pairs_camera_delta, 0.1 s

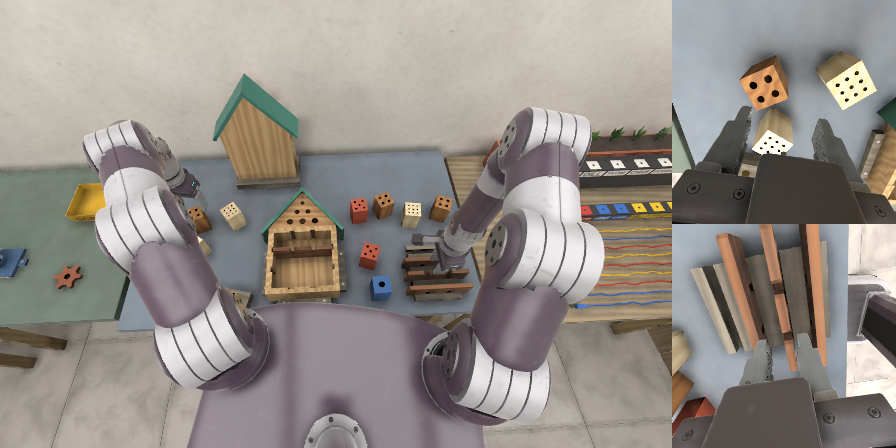R 286 113 863, 0 49 87, 5 87 -49, 29. L -432 -59 922, 0 49 87, 99 10 -6, 65. Base. Camera 1753, 0 -49 -87

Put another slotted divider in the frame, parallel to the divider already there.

R: position x=+19 y=+11 z=+18 rotation rx=+0.4 ry=+0.0 rz=+0.0 | L: position x=+0 y=+0 z=+0 rotation rx=+0.1 ry=-0.1 rz=+0.0 | base forward=+0 left=+0 turn_left=+0.0
